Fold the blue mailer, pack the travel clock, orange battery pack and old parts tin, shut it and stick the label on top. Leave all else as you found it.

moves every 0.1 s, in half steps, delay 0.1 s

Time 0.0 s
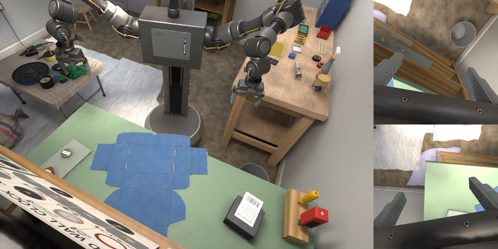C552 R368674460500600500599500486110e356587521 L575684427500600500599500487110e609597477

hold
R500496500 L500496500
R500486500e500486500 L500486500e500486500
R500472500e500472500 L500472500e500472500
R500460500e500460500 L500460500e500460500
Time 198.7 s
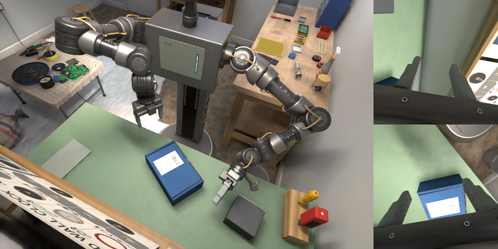C552 R465682392504600494584500555090e406596413 L530693309438526426484403480050e631659382

hold
hold
hold
hold
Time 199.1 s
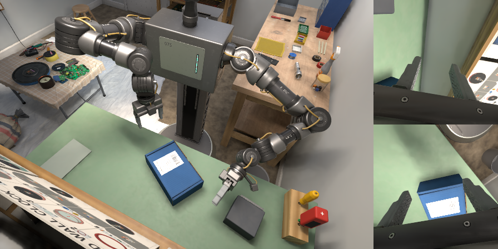C552 R465682392504600495584500555090e406596413 L530693309438526426484403480050e631659382

hold
hold
hold
hold
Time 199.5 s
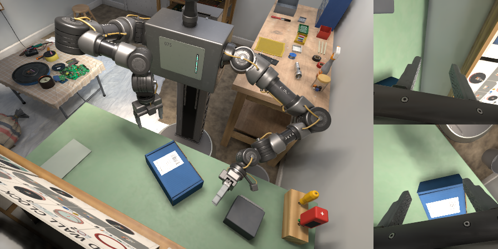C552 R465682392504600495584500555090e406596413 L530693309438526426484403480050e631659382

hold
hold
hold
hold
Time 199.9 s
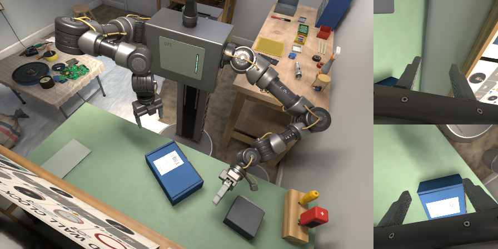C552 R465682392504600495584500555090e406596413 L530693309438526426484403480050e631659382

done
